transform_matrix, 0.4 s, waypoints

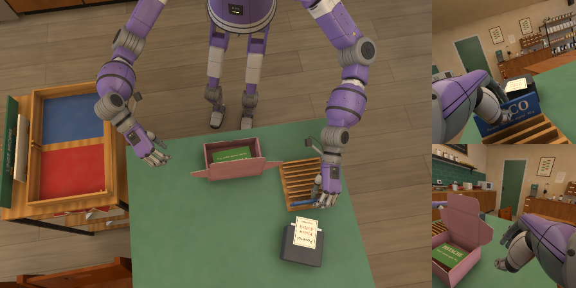R 604 -126 1014, -5 54 -84, 84 48 26, 30, tips 15 24 125, 21 69 125, 4 69 125, -12 70 122. L 640 387 914, 53 -17 -83, -83 -31 -47, 15, tips 15 -33 123, 21 -62 125, 4 -63 125, -12 -63 121. Base. Camera 888 125 2005, -33 -9 -94, -20 98 -2
right matrix: -0.541 0.839 -0.052 0.604 0.690 0.479 0.542 -0.126 0.480 0.258 -0.839 1.014; gripper: 0.030; thumb: 0.015 0.024 0.125; index: 0.021 0.069 0.125; middle: 0.004 0.069 0.125; ring: -0.012 0.070 0.122
left matrix: 0.176 -0.829 0.531 0.640 -0.938 -0.305 -0.167 0.387 0.300 -0.469 -0.831 0.914; gripper: 0.015; thumb: 0.015 -0.033 0.123; index: 0.021 -0.062 0.125; middle: 0.004 -0.063 0.125; ring: -0.012 -0.063 0.121
base: 0.000 0.000 0.000

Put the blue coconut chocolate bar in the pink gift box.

right matrix: -0.541 0.839 -0.052 0.604 0.690 0.479 0.542 -0.126 0.480 0.257 -0.839 1.014; thumb: 0.015 0.024 0.124; index: 0.021 0.069 0.126; middle: 0.004 0.068 0.125
left matrix: 0.176 -0.829 0.530 0.640 -0.938 -0.305 -0.165 0.387 0.299 -0.468 -0.832 0.914; gripper: 0.000; thumb: 0.016 -0.043 0.121; index: 0.021 -0.056 0.123; middle: 0.004 -0.060 0.124; ring: -0.012 -0.058 0.121
